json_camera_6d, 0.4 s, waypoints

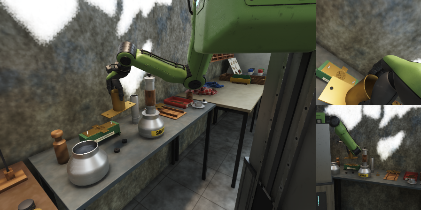R -186 -41 742, 6 87 49, -71 -31 63, 49, tips 15 14 124, 21 78 125, 4 79 126, -12 72 122. Base. Camera 480, -2 -94 -34
{"arm": {"position": [-0.186, -0.041, 0.742], "rotation": [-0.703, 0.379, -0.601, -0.709, -0.308, 0.635], "gripper": 0.049, "thumb": [0.015, 0.014, 0.124], "index": [0.021, 0.078, 0.125], "middle": [0.004, 0.079, 0.126], "ring": [-0.012, 0.072, 0.122]}, "base": [0.000, 0.000, 0.000]}

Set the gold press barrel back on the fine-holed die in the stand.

{"arm": {"position": [-0.266, -0.018, 0.792], "rotation": [-0.713, 0.377, -0.591, -0.699, -0.313, 0.644], "gripper": 0.035, "thumb": [0.017, 0.049, 0.114], "index": [0.020, 0.056, 0.120], "middle": [0.004, 0.065, 0.122], "ring": [-0.012, 0.071, 0.122]}, "base": [0.000, 0.000, 0.001]}
